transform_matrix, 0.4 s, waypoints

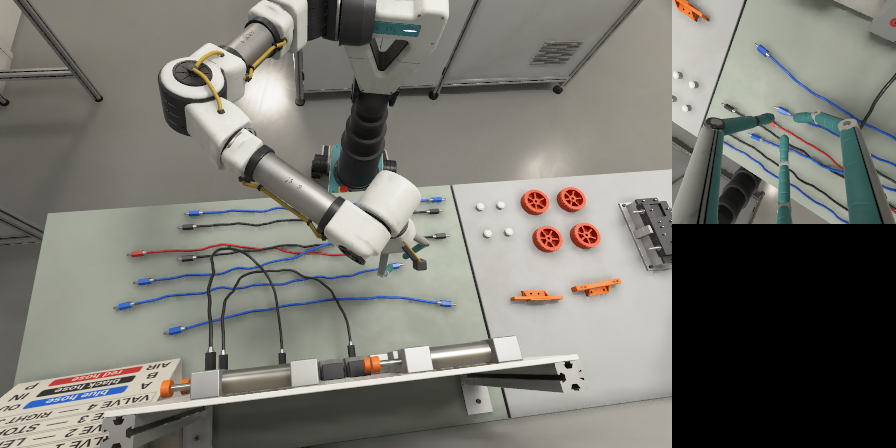R 548 40 125, -1 24 -97, 12 -96 -24, 34, tips 0 -23 199, 20 12 199, -20 12 199. Base. Camera 797 -125 904, -38 3 -93, -6 100 6
matrix: 0.993 0.117 -0.013 0.548 0.117 -0.965 0.236 0.040 0.016 -0.236 -0.972 0.125; gripper: 0.034; thumb: 0.000 -0.023 0.199; index: 0.020 0.012 0.199; middle: -0.020 0.012 0.199
base: 0.000 0.000 0.000

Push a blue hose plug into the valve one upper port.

matrix: 0.971 0.237 -0.045 0.536 0.241 -0.955 0.171 0.059 -0.002 -0.177 -0.984 0.076; index: 0.020 0.012 0.200
